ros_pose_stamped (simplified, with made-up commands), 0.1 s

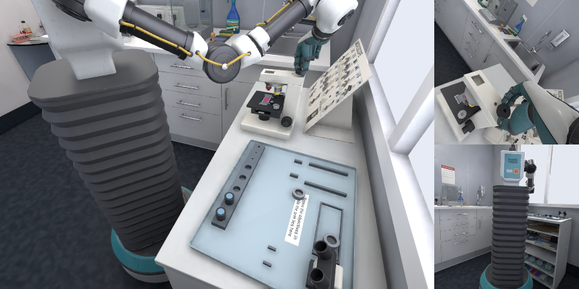R 600 -239 1079, 0 0 -100, 42 91 0, 28, tips 15 25 125, 24 68 126, 7 68 126, -10 40 66, -21 40 59. Base. Camera 39 -802 1382, 30 70 -65, 91 -41 -3
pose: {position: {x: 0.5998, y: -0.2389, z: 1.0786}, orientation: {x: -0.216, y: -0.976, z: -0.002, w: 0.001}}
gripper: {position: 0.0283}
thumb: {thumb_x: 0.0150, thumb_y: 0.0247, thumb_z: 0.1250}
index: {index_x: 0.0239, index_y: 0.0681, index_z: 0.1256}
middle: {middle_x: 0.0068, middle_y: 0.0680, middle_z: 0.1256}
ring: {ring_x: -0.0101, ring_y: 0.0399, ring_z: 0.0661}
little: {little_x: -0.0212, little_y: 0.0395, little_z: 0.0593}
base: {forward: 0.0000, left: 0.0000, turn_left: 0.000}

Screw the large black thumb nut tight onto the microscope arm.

pose: {position: {x: 0.6001, y: -0.2389, z: 1.0785}, orientation: {x: -0.358, y: -0.934, z: 0.001, w: 0.002}}
gripper: {position: 0.0124}
thumb: {thumb_x: 0.0160, thumb_y: 0.0373, thumb_z: 0.1220}
index: {index_x: 0.0229, index_y: 0.0632, index_z: 0.1241}
middle: {middle_x: 0.0058, middle_y: 0.0631, middle_z: 0.1236}
ring: {ring_x: -0.0101, ring_y: 0.0399, ring_z: 0.0641}
little: {little_x: -0.0212, little_y: 0.0395, little_z: 0.0573}
base: {forward: 0.0000, left: -0.0001, turn_left: 0.000}
